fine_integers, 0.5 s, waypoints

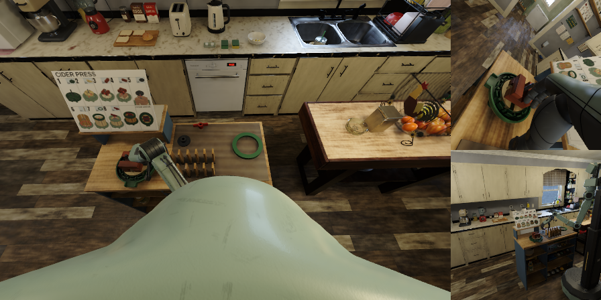R 443 381 1006, 23 -4 -97, 21 98 1, 77, tips 20 9 149, 27 105 150, 5 105 150, -16 104 145. Base. Camera 96 2 1743, 50 1 -87, 3 -100 0
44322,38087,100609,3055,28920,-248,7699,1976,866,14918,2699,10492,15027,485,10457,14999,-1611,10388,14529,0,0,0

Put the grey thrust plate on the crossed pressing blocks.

50800,28465,99559,6971,29442,-435,5557,1975,1940,14918,2695,9223,15031,487,9204,15005,-1607,9297,14531,2,0,2
